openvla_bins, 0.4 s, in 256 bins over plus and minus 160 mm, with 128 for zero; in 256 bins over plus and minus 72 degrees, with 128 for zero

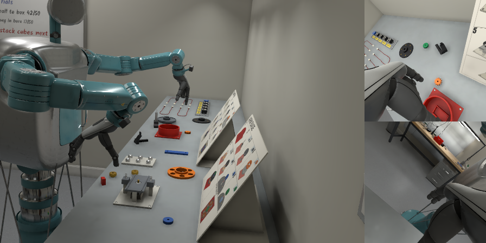R -257 117 1055, -7 97 24, -99 -9 8, 96, tips 15 -19 119, 21 113 120, 4 113 122. L -2 -104 1834, -16 98 -8, -39 -14 -91, 72, tips 15 12 123, 15 -105 124, 6 -44 74. Base. Camera 533, 7 -97 -24

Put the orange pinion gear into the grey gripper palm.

128 128 128 128 128 128 255 128 128 128 128 128 128 128 128 128 140 138 147 143 117 125 192 128 128 128 128 128 128 128 128 128 128 128 128
